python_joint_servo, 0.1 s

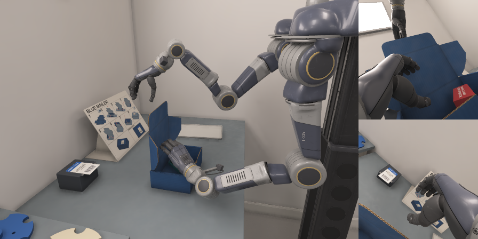R joints -18 55 -9 77 -5 -88 15, 624 11 1151, 14 2 -99, 97 17 14, 57, tips 15 11 125, 21 83 125, 4 83 125, -13 84 121, -27 85 109. L joints 21 -4 -18 68 129 -55 -131, 493 52 928, 69 -61 -40, -36 19 -91, 72, tips 15 -3 125, 21 -90 126, 4 -91 125, -13 -92 121, -27 -93 108. Torso joints 696. Base. Camera 225 850 1388, 26 -90 -35, -96 -27 -3
right.servo_j([-0.323, 0.956, -0.159, 1.350, -0.079, -1.533, 0.264])
right.gripper.move(0.057)
right.move_thumb(0.015, 0.011, 0.125)
right.move_index(0.021, 0.083, 0.125)
right.move_middle(0.004, 0.083, 0.125)
right.move_ring(-0.013, 0.084, 0.121)
right.move_little(-0.027, 0.085, 0.109)
left.servo_j([0.360, -0.076, -0.320, 1.191, 2.258, -0.963, -2.279])
left.gripper.move(0.072)
left.move_thumb(0.015, -0.003, 0.125)
left.move_index(0.021, -0.090, 0.126)
left.move_middle(0.004, -0.091, 0.125)
left.move_ring(-0.013, -0.092, 0.121)
left.move_little(-0.027, -0.093, 0.108)
torso.move(0.696)
base.move(0.000, 0.000, 0.000)

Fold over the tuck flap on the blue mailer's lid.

right.servo_j([-0.322, 0.922, -0.161, 1.352, -0.084, -1.503, 0.269])
right.move_index(0.021, 0.083, 0.126)
left.servo_j([0.358, -0.064, -0.324, 1.183, 2.264, -0.958, -2.279])
left.move_thumb(0.015, -0.002, 0.125)
